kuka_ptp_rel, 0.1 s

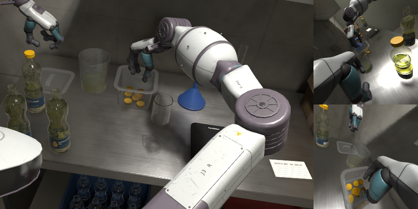R joints -30 138 67 79 119 -52 -16, 900 -201 135, 0 1 -100, 71 71 1, 39, tips 21 27 153, 30 86 154, 6 86 154. L joints 141 28 -100 50 136 -81 -69, 924 157 169, 4 0 -100, 0 100 0, 19, tips 24 -31 133, 25 -86 135, 9 -55 92. Torso joints 308. Camera -135 -264 817, 79 -1 -62, 8 -99 13

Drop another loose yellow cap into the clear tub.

R: PTP_REL {A1 1.20, A2 -2.39, A3 -0.33, A4 2.40, A5 -0.31, A6 -0.51, A7 0.13}
R: GRIP(37.0)
L: PTP_REL {A1 -0.02, A2 0.00, A3 0.01, A4 -0.06, A5 -0.01, A6 -0.03, A7 -0.03}
L: GRIP(19.5)
